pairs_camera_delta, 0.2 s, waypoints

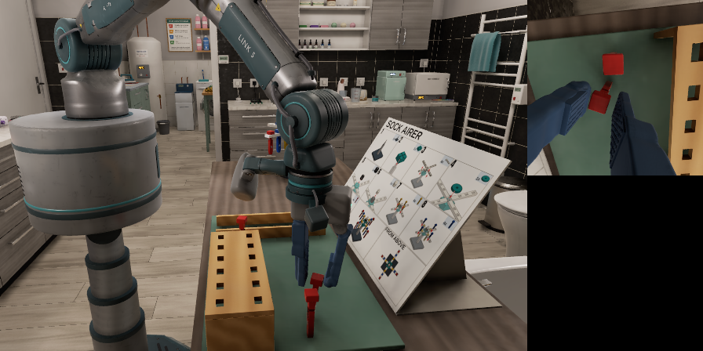R 68 157 572, 1 95 31, -96 -8 27, 28. Base. Camera 413, -1 -95 -31

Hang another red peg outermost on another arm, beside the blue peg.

position x=-1 y=+8 z=+3 rotation rx=-0.1 ry=+0.0 rz=+0.0 | base forward=+0 left=+0 turn_left=+0.0
